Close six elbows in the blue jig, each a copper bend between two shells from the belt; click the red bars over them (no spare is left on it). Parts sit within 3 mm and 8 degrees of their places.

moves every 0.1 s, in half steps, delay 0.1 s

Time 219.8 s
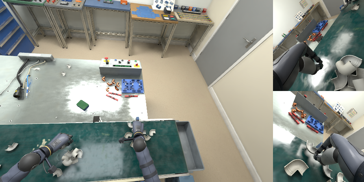C557 R524713306499597522503478597000t515538625i517550625m507544568r490541561l478540555e552675196 L422710280513597518451522416000t515462624i517450625m507456569r490459561l479460556e355679188

R500518500 L428472488500480500500t500506500r500500502l500500502
R499516498 L407474484500474500500r500500502
R500508500t501505499i500499500 L394480482500470500500l500500501
R500506500t500502500i500500501 L387488481500470500500r500501502l500500501
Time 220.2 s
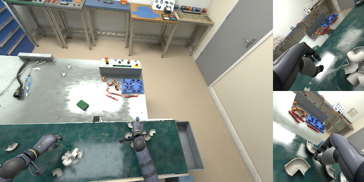C557 R524716307499597522503478597000t515538625i517550625m507544568r490541561l478540555e551676196 L404705277510597521466523409006t514469624i516438626m507456574r490459564l478460558e346677182

Rt500499500i500501500 L385494482500470500500t500499500
Rt500497500i500501501 L386498484500470500500e452476450
R499496498t500497500i499503501 L386500484500470500500l501501501
R494474496498496501500t500496499i499505501 L387500481500470500500
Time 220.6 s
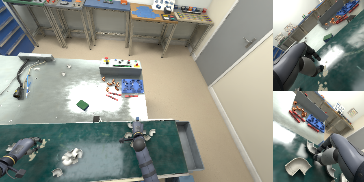C557 R524717307499597522503478597000t515535625i517552626m507544568r490541561l478540555e551676196 L378704273505597523488523403006t515468624i516438626m507456575r490460566l478460559e335673170

R485452491498488501500t500494499i498510500m500500503r500500502l500500502 L387502481500470500500
R453444469494468500500t500497500i499508500m500500504r500499503 L387504483499468503500
R418452447488450498500t500501500m500500504r500499503 L387508483499470503500
R399468437488440496500i500501499l500500502 L399512485500472500500
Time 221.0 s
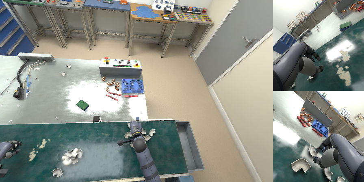C557 R516707302496598518486481597007t515531624i515561626m507544572r490540563l478540557e554673196 L353704269499597523511523403006t515468624i516438626m507456575r490460566l479461560e327668160

R391484432487438494500m499500502r500500502 L415514487500476500500
R388494431487438494500 L441514492500484500500
R387500429489436494500m500500501l501499502 L464510495500490500500
R387500429490436491500r500500501e471492525 L484504498
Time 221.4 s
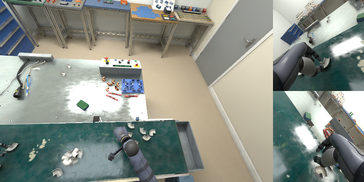C557 R493704286495600507443491582004t515533624i516560625m506544574r490540565l478540558e554671198 L336707266497597523526523406006t515468624i516438626m507456575r490460566l479461560e324665154

R387500429490438491500
R387498429492438490500
R385500428494438490500
R385500430496438489500 L500500500
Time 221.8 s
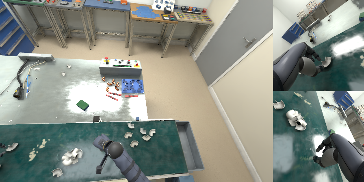C557 R468704270501600500411501546004t515533624i516561625m506544574r490540566l479539560e545670204 L335707266496597523527523406006t515468624i516438626m507456575r490460566l479461560e324665154

R387500429497438486500
R387500429497440488500
R389500428499440487500
R388502426502440488500
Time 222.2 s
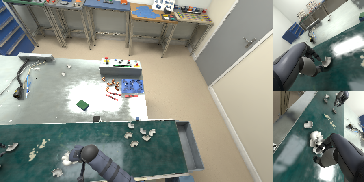C557 R443704254511599501401511500004t515533624i516561625m506544574r490540566l479539560e528669212 L335707266496597523527523406006t515468624i516438626m507456575r490460566l479461560e324665154

R389506428504440488500
R402512434504446490500
R417514445503454492500e419474507
R443512460502468495500e445466509
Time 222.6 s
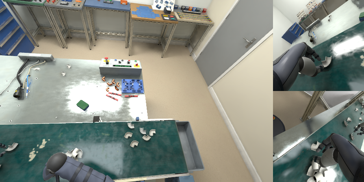C557 R420706239517598510411520459004t515533624i516561625m506544574r490540566l479539560e505666215 L335708266496597523527523406006t515468624i516438626m507456575r490460566l479461560e324665154

R467506477501480497500e468472506
R487504490e488486503
R497502499501498502500
hold
